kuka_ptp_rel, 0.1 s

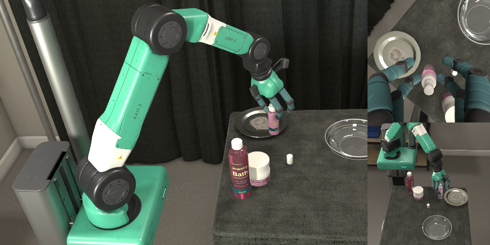R joints -44 30 98 0 34 90, 464 392 136, 22 21 -95, 70 -72 0, 50, tips 18 -33 146, 18 33 146, -18 21 148, -18 -21 148. Torso joints 901. Camera 521 -832 1001, -22 78 -58, 97 17 -15

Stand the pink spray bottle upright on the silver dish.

PTP_REL {A1 -2.15, A2 1.31, A3 -2.47, A4 -0.07, A5 1.19, A6 0.09}
GRIP(50.0)
